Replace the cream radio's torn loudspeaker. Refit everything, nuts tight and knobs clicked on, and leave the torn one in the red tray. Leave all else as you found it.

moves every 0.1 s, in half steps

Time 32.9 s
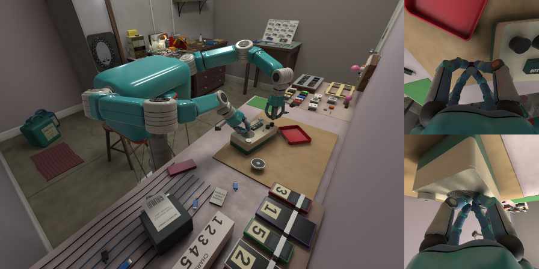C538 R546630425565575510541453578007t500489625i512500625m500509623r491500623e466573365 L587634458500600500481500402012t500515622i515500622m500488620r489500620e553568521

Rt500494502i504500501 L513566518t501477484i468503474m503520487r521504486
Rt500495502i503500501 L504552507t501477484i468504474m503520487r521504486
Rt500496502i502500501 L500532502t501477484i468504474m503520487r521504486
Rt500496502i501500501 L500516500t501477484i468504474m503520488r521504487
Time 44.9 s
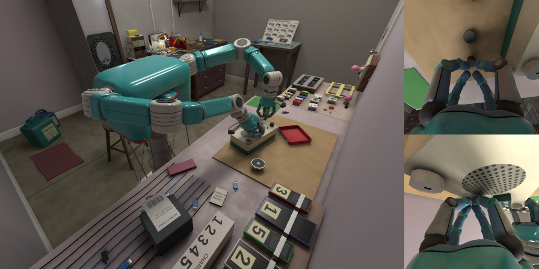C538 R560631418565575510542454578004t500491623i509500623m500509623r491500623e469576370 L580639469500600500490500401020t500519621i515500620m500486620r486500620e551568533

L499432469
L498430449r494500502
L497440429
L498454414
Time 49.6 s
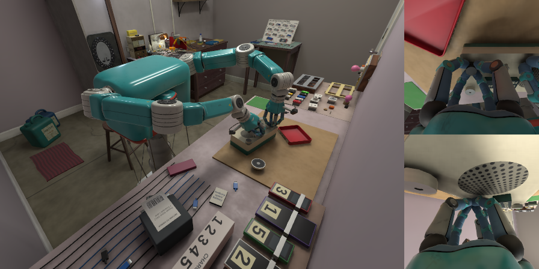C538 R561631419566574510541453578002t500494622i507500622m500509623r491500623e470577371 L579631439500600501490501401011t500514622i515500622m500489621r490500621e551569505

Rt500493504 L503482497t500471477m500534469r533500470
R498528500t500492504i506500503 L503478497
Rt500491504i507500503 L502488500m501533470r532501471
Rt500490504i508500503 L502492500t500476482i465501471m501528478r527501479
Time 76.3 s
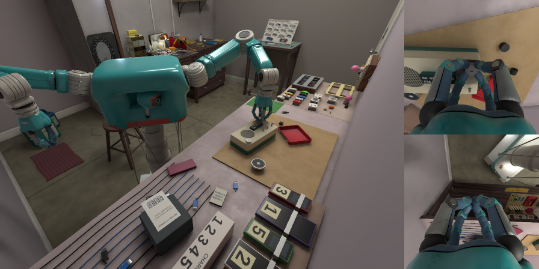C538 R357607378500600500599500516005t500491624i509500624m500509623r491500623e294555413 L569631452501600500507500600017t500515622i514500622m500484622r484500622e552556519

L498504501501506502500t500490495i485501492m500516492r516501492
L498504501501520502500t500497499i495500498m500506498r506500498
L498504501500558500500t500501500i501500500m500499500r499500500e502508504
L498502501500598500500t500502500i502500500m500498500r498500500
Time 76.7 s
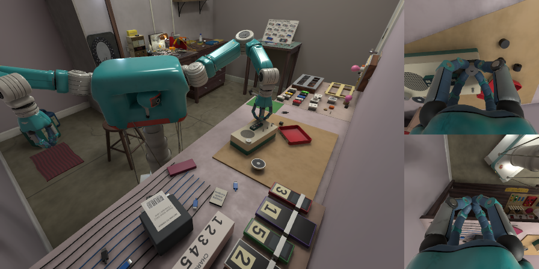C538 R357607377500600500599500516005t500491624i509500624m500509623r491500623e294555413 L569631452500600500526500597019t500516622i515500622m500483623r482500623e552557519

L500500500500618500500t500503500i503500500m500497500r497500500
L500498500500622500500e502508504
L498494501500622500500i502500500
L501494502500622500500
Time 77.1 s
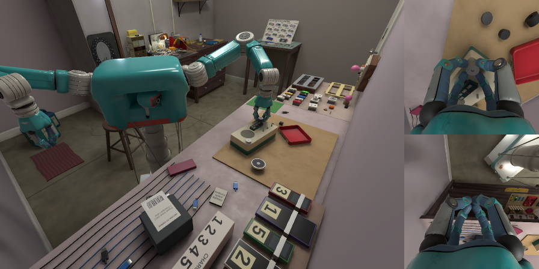C538 R357607377500600500599500516005t500491624i509500624m500509623r491500623e294555413 L569631452500600500591500541025t500519622i518500622m500481623r480500623e552558520

L501496502500622500500t500500499e502508504
L500498500500622500500i502500500m500499500
L500498500500622500500t500501500
L498498501499620498500m500499500e500508504
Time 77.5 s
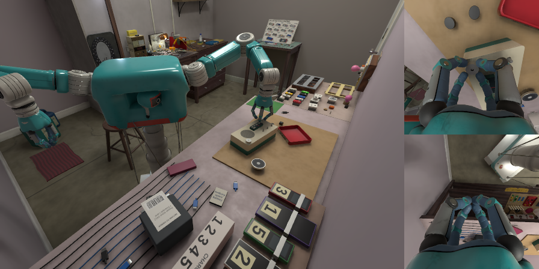C538 R357607377500600500599500516005t500491624i509500624m500509623r491500623e294555413 L569631452500600501589501454026t500520622i519500622m500480623r480500623e553559520

L498498501499620498500t500501501i502500501m500499500r499500500
L501498502500622500500t500501501m500499500
L501498502500622500500m500499500e501508502
L500496500500622500500t500501500
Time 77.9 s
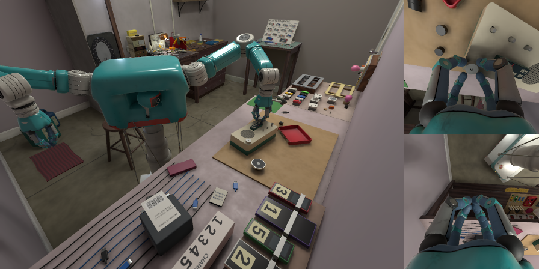C538 R357607377500600500599500516005t500491624i509500624m500509623r491500623e294555413 L569631452500600500519500402028t500521623i521500623m500479623r479500623e553560521

L500496500500620500500t500501500i501500500m500499500
L499498503500620500500r499500500e501506502
L499498503500622500500
L500498500500622500500e502508504
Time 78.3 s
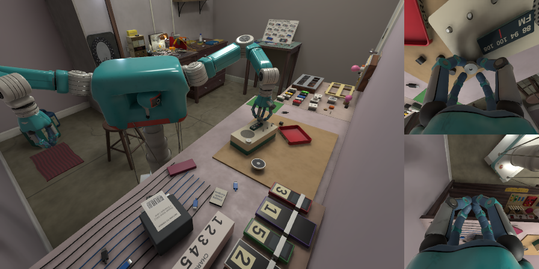C538 R357607377500600500599500516005t500491624i509500624m500509623r491500623e294555413 L569630452500600500435500424030t500522623i522500623m500478623r478500623e553562521

L500498500500622500500
L500496500500622500500
L501498502500620500500e501506502
L500498500500620500500
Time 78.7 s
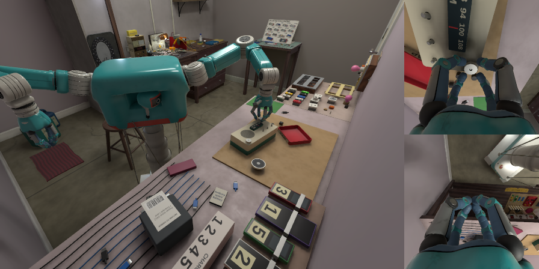C538 R357607377500600500599500516005t500491624i509500624m500509623r491500623e294555413 L569630452500600500400500504030t500522623i522500623m500478623r478500623e553563521

L500498500500622500500e502510504
L498496501500622500500
L501498502500622500500
L501500502500612500500e501506502
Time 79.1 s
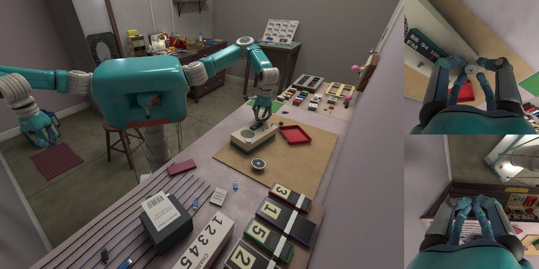C538 R357607377500600500599500516005t500491624i509500624m500509623r491500623e294555413 L569630452500600500441500581030t500522623i522500623m500478623r478500623e553564521

L500500500500572500500
hold
L498498501500504500500
hold
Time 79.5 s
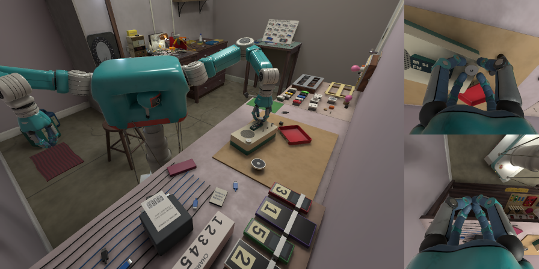C538 R357607377500600500599500516005t500491624i509500624m500509623r491500623e294555413 L569631452500600500469500595030t500522623i522500623m500478623r478500623e553565522

Lt500497500i496500500m500504500r503500500
L501500502500496500500t500496500i495500500m500505500r504500500
L501502502500494500500t500496500r504500500
L500500500500494500500t500496500i495500500m500505500r504500500
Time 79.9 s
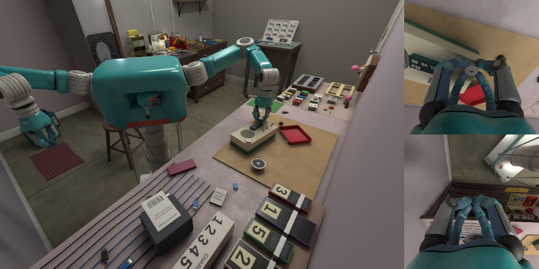C538 R357607377500600500599500516005t500491624i509500624m500509623r491500623e294555413 L569631452500600500467500594022t500518623i518500623m500482623r481500623e553565522

L500498500500486500500t500496500i496500500m500500499r504500500
L501498502500446500500m500499500r502500500
L499498503500402500500t500496498i494500497m500508497r507500497e500500500
L498498501500382500500t500492495i487500492m500516493r513500493
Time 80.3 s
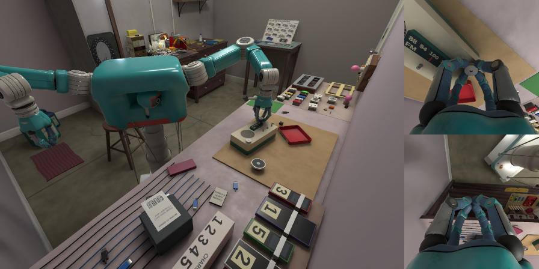C538 R357607377500600500599500516005t500491624i509500624m500509623r491500623e294555413 L569631452500600500426500567019t500515623i516500623m500482623r483500623e553564521

L500500500500380500500t500493496i487500493m500515493
L499498503500380500500t500492496i486500493m500515493r513500494e499494498
L499498503500378500500t500494497i488500494m500513494r511500495
L499498503498378501500t500492496i486500493m500515493r512500494e498498501
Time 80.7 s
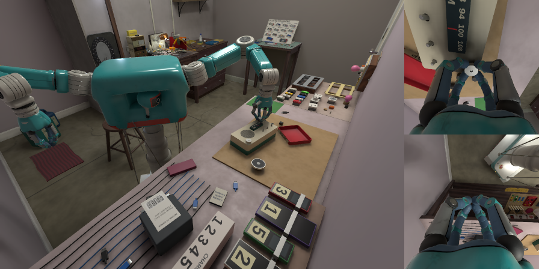C538 R357607377500600500599500516005t500491624i509500624m500509623r491500623e294555413 L569631452500600500401500484018t500515622i516500623m500483623r484500622e553563521

L499498503500378500500t500491495i485500492m500516492r514500493
L499498503501378502500t500490495i483500491m500518491r516500492
L499498503501380502500e500498500
L499498503500380500500
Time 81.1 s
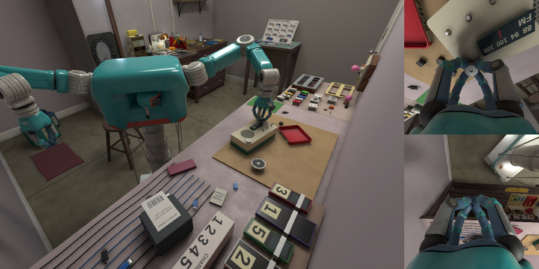C538 R357607377500600500599500516005t500491624i509500624m500509623r491500623e294555413 L569631452500600501451500413018t500515622i515500622m500484623r484500622e553562521

L499498503500378500500
L499498503500378500500e498496501
L499498503500378500500
L498498501500378500500
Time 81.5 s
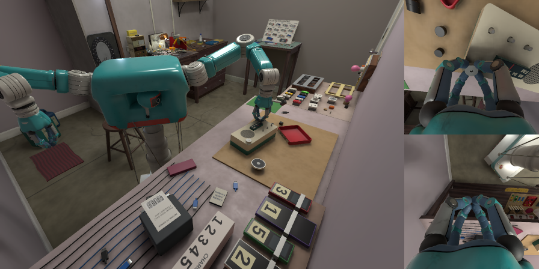C538 R357607377500600500599500516005t500491624i509500624m500509623r491500623e294555413 L569631452500600500538500408017t500515622i515500622m500484623r484500622e553561520

L498498501500378500500e499496498
L498498501500380500500
L498498501498380501500
L498498501498378501500e499496498
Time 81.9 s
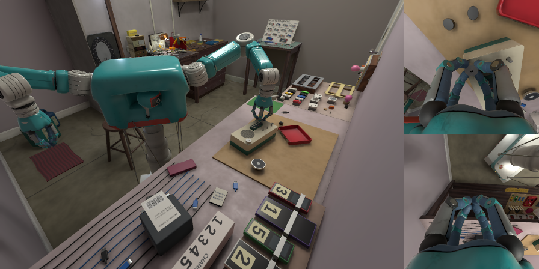C538 R357607377500600500599500516005t500491624i509500624m500509623r491500623e294555413 L569631452500600500596500472017t500515622i515500622m500484623r484500622e552559520

L498498501501378502500
L498498501501378502500
L498498501500378500500e499498498
L498498501500380500500
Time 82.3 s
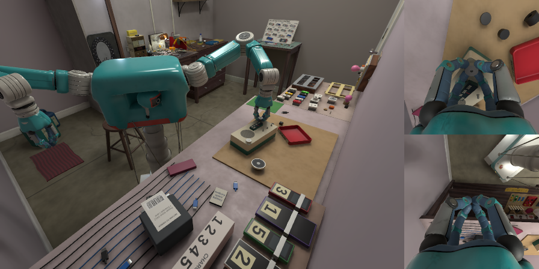C538 R357607377500600500599500516005t500491624i509500624m500509623r491500623e294555413 L569631452500600500581500558017t500515622i515500622m500484623r484500622e552558520

L500498500500380500500
L499498498500378500500e501496497
L499498498500386500500
L500500500500428500500
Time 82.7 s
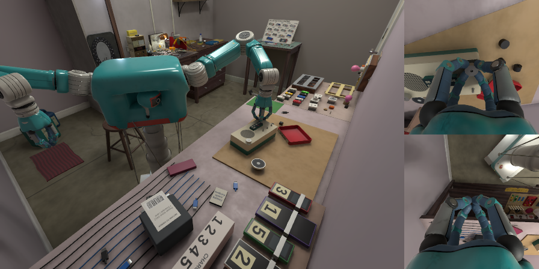C538 R357607378500600500599500516005t500491624i509500624m500509623r491500623e294555413 L569631452500600500512500599017t500515622i515500622m500484623r484500622e552557519

L500498500500474500500
hold
hold
L500498500498506501500t500495497i491500496m501509496r508500496
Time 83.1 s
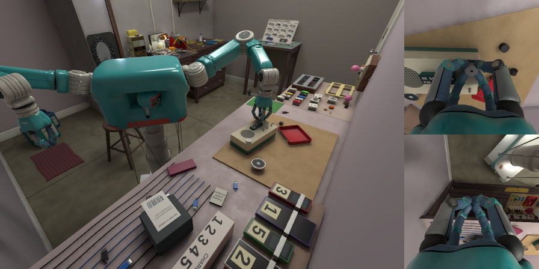C538 R357607377500600500599500516005t500491624i509500624m500509623r491500623e294555413 L569631452500600500507500600018t500515622i515500622m500484623r484500622e552556519

L500498500500520500500t500501500i499500500m500501500r501500500
L500498500500558500500t500501500i501500500m500499500r499500500
L500496500500598500500t500502500i503500500m500497500r497500500e502508504
L500494500500616500500t500503500i503500500m500496500r497500500
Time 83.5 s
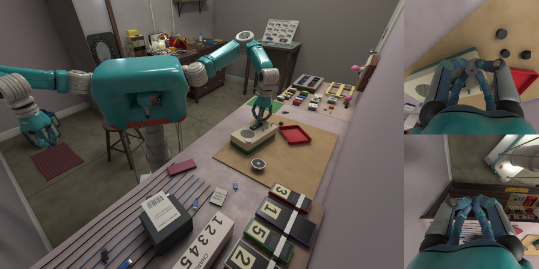C538 R357607377500600500599500516005t500491624i509500624m500509623r491500623e294555413 L569631452500600500546500589022t500518623i517500623m500482623r482500623e552557519

L500494500500620500500m500497500
L500496500500622500500e502508504
L501496502499622498500i502500500
L501496502499622498500t500501500m500499500r499500500
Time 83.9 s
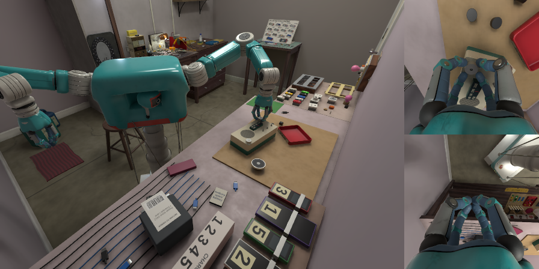C538 R357607377500600500599500516005t500491624i509500624m500509623r491500623e294555413 L569630452500600500600500508027t500520623i520500623m500479623r480500623e552559520

L499498503500622500500t500502500i502500500e502508504
L498498501500620500500m500499500r499500500
L500498500500620500500i501500500r499500500
L500498500500622500500e503510501
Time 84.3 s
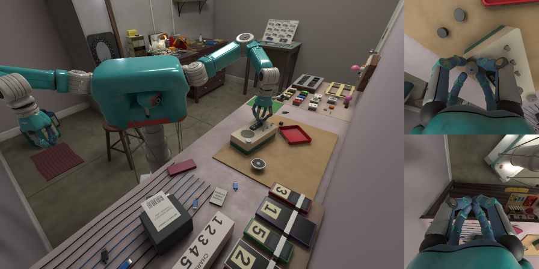C538 R357607377500600500599500516005t500491624i509500624m500509623r491500623e294555413 L569630452500600501569501427029t500522623i521500623m500478623r479500623e553559520

L500498500500622500500
L501498502498622501500
L499498503500622500500e500504504
L498496501499620498500
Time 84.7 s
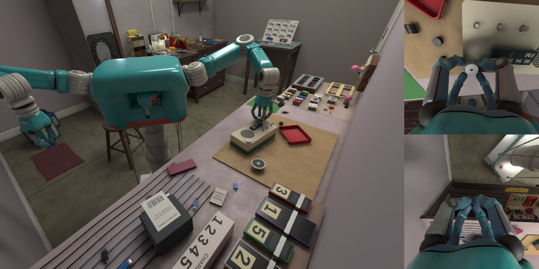C538 R357607377500600500599500516005t500491624i509500624m500509623r491500623e294555413 L569630452500600501485501401030t500522623i522500623m500478623r478500623e553561521

L500498500499620498500
L501498502500622500500e501508502
L500498500500622500500
L500496500500622500500
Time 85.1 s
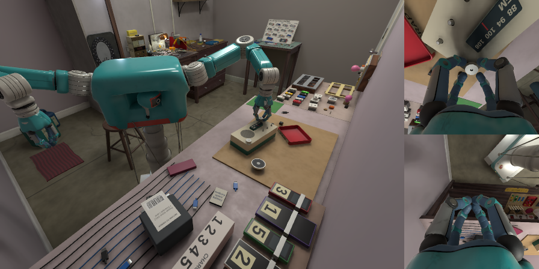C538 R357607377500600500599500516005t500491624i509500624m500509623r491500623e294555413 L569630452500600500420500441030t500522623i522500623m500478623r478500623e553562521

L501498502500620500500e503510501
L500498500500622500500
L500498500500622500500
L498498501500622500500e501504502
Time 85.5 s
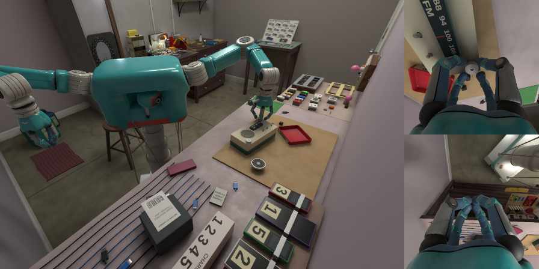C538 R357607377500600500599500516005t500491624i509500624m500509623r491500623e294555413 L569630452500600500407500537030t500522623i522500623m500478623r478500623e553563521

L498498501500620500500
L501498502500620500500e501508502
L500500500500614500500
L500500500500572500500
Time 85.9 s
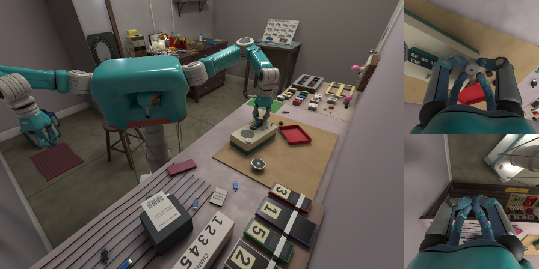C538 R357607377500600500599500516005t500491624i509500624m500509623r491500623e294555413 L569631452500600500465500593030t500522623i522500623m500478623r478500623e553565522

L501498502500526500500
hold
hold
L498500501500496500500t500497500i496500500m500504500r504500500
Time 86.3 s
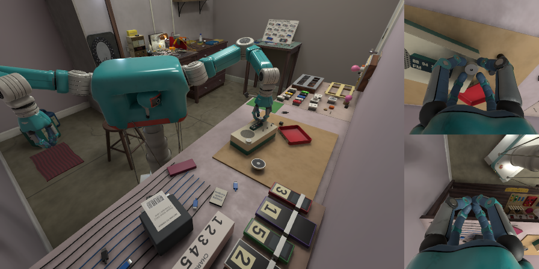C538 R357607377500600500599500516005t500491624i509500624m500509623r491500623e294555413 L569631452500600500469500595029t500522623i522500623m500478623r478500623e553564522

L498502501500494500500t500496500i495500500m500505500
L500500500500494500500i495500500m500505500r505500500
L500498500500486500500t500496501i495500500m500505500r505500500
L500498500500446500500t500496501i496500500m500504500r504500500
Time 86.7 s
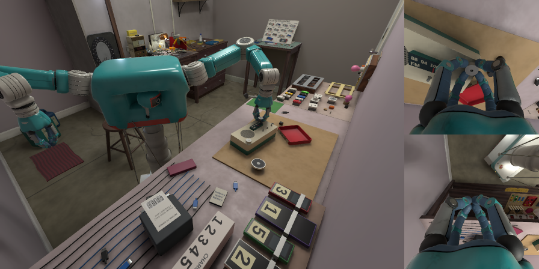C538 R357607377500600500599500516005t500491624i509500624m500509623r491500623e294555413 L569631452500600500458499591021t500517623i517500624m500483624r483500624e553564521

L498498501500404500500t500499500i498500499m500501499r501500499e500500500
L500498500500382500500t500496497i492500496m500508496r508500496
L501500502500378500500t500491495i485500492m500515492r515500492
L501498502500378500500t500488493i482500490m500519490r519500490e499500503
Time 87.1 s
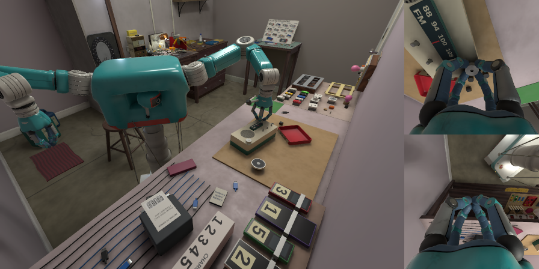C538 R357607377500600500599500516005t500491624i509500624m500509623r491500623e294555413 L569631452500600501404500528018t500516623i516500623m500484623r484500623e553563521

L498498501500380500500
L498498501500380500500m500517491
L498498501500378500500r517500491e499494498
L498498501498378501500t500490495
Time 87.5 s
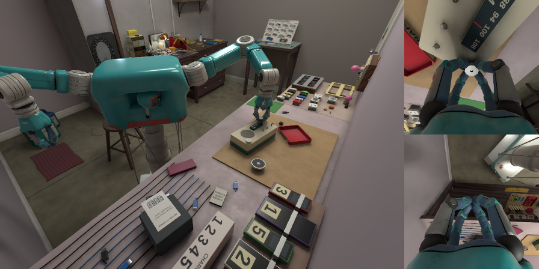C538 R357607377500600500599500516005t500491624i509500624m500509623r491500623e294555413 L569631452500600501418500442017t500516622i515500623m500485623r484500623e553562521

L498496501498378501500
L498498501500378500500e499496498
L500498500500378500500
L500498500500380500500e501498497
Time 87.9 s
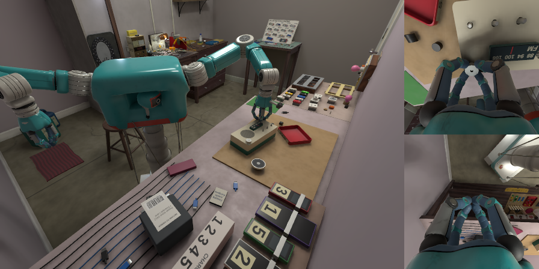C538 R357607377500600500599500516005t500491624i509500624m500509623r491500623e294555413 L569631452500600500494500400017t500516622i515500623m500485623r484500623e553561521

L500498500500380500500
L500498500500378500500
L500498500500378500500e500498500
L500498500500378500500
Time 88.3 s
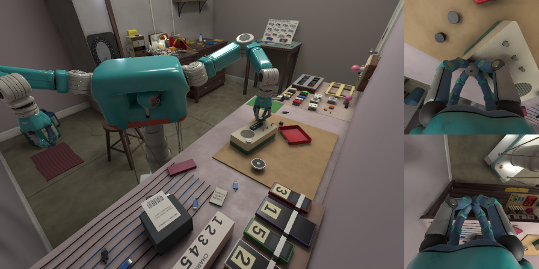C538 R357607377500600500599500516005t500491624i509500624m500509623r491500623e294555413 L569631452500600500574500433017t500516622i515500623m500485623r484500623e553560520

L500498500498378501500
L500498500500378500500e499496498
L500498500501378502500
L500498500501380502500
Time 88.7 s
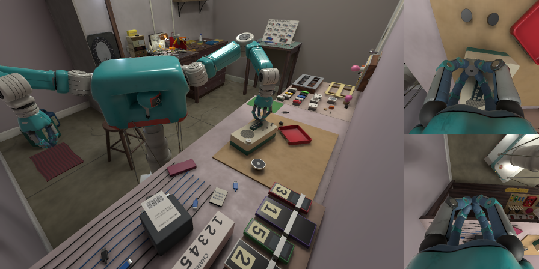C538 R357607377500600500599500516005t500491624i509500624m500509623r491500623e294555413 L569631452499600500599500517017t500516622i515500623m500485623r484500623e552559520

L500498500500380500500e499494498
L500498500500378500500
L500498500500378500500e499496498
L500498500500378500500
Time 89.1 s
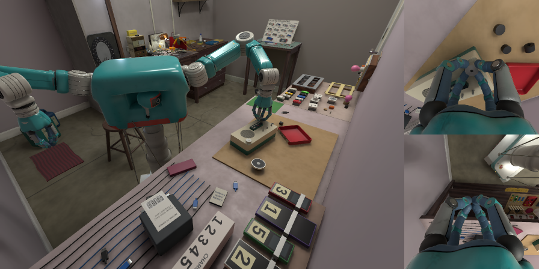C538 R357607377500600500599500516005t500491624i509500624m500509623r491500623e294555413 L569631452500600500548500588017t500516622i515500623m500485623r484500623e552558520

L500498500500386500500
L501498502500428500500e502500499
hold
L501498502500496500500
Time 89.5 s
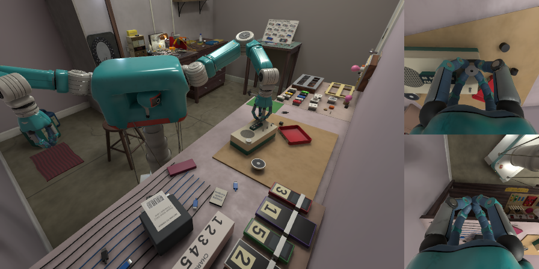C538 R357607377500600500599500516005t500491624i509500624m500509623r491500623e294555413 L569631452500600500507500600017t500516622i515500623m500485623r484500623e552557520

hold
hold
L501498502500506500500t500492496i487500494m500513494r513500494
L500498500500520500500t500497499i495500498m500505498r505500498
L500498500500558500500t500501500i501500500m500499500r499500500
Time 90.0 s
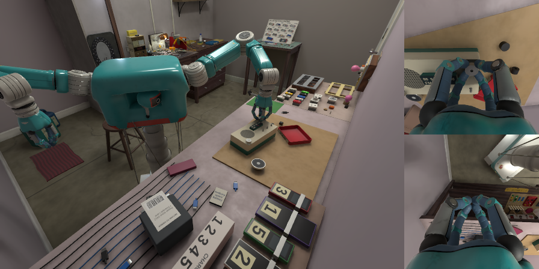C538 R357607377500600500599500516005t500491624i509500624m500509623r491500623e294555413 L569631452500600500513500599018t500516622i516500623m500484623r484500623e552557519

L501496502500598500500t500502500i502500500m500498500r498500500
L501494502500616500500t500503500i503500500m500497500r497500500e500508504
L500494500500620500500t500503500m500497500r497500500
L500494500500622500500t500501500i502500500
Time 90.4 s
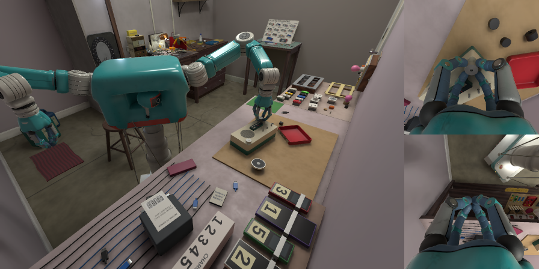C538 R357607377500600500599500516005t500491624i509500624m500509623r491500623e294555413 L569630452500600500580500560025t500520623i519500623m500481623r481500623e552558520

L498496501500622500500e502508504
L498498501500622500500t500501500i502500500m500498500r499500500
L501498502500622500500r498500500
L500498500499622498500t500502500e500508504
